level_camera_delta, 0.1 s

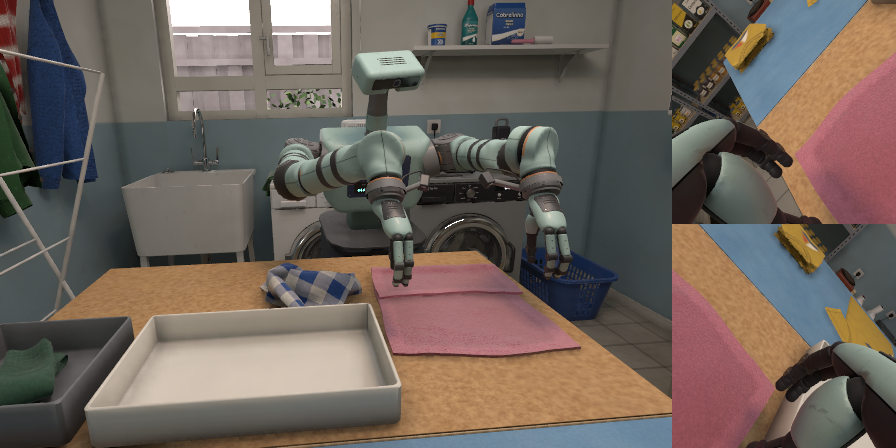R 95 245 628, -1 100 4, 7 4 -100, 48, tips 13 9 104, 18 70 105, 3 70 106. L 331 244 642, 0 100 4, -6 -4 100, 47, tips 13 -9 104, 18 -70 105, 3 -70 105. Base. Camera 1161, -1 25 97, 100 2 0

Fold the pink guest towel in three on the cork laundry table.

R499499501500500500501t500500500i500500500m500500500 L499499501500500500499t500500500i500500500m500501500 B540511490
